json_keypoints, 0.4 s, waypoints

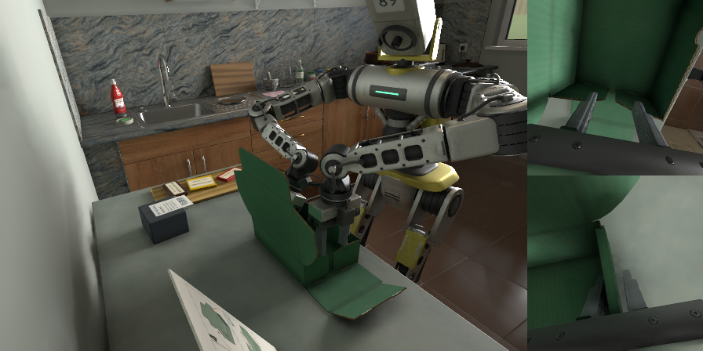R 465 -98 25, 53 -12 -84, -10 -99 8, 24. L 460 134 83, 1 -1 -100, -99 10 -1, 54. Base. Camera 920 542 549, -51 -75 -42, -81 59 -6
{"right": {"points": [401.8, -84.0, 125.7, 467.8, -76.5, 23.3, 463.2, -120.2, 26.6]}, "left": {"points": [458.5, 135.3, 203.1, 423.0, 138.1, 82.7, 496.2, 130.7, 83.5]}, "base": [0.0, 0.0, 0.000]}

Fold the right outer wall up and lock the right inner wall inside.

{"right": {"points": [396.2, -83.3, 97.8, 464.2, -84.1, -3.5, 459.1, -127.3, 3.0]}, "left": {"points": [457.3, 138.1, 185.1, 419.8, 141.9, 64.9, 495.9, 134.1, 65.2]}, "base": [-0.1, 0.1, 0.000]}
